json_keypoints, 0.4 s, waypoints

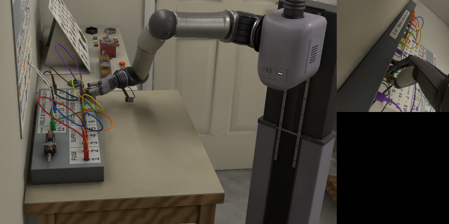R 415 -532 950, 55 -79 -27, 83 52 18, 5, tips 7 29 104, 20 46 105, 6 49 105, -9 36 47. Base. Camera 1588 752 1700, -71 -56 -42, -64 77 5
{"arm": {"points": [348.6, -437.7, 982.8, 404.6, -538.7, 947.6, 425.7, -525.4, 952.2], "thumb": [7.0, 29.2, 103.6], "index": [20.2, 45.6, 105.3], "middle": [6.0, 48.7, 105.1], "ring": [-8.6, 35.8, 47.2]}, "base": [0.0, 0.0, 0.000]}

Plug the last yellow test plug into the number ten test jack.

{"arm": {"points": [348.2, -439.9, 978.9, 405.1, -539.6, 942.4, 421.9, -529.3, 945.8], "thumb": [18.5, 69.4, 77.5], "index": [14.4, 24.0, 93.4], "middle": [3.5, 27.3, 92.3], "ring": [-8.6, 35.9, 47.1]}, "base": [-0.1, 0.1, 0.000]}
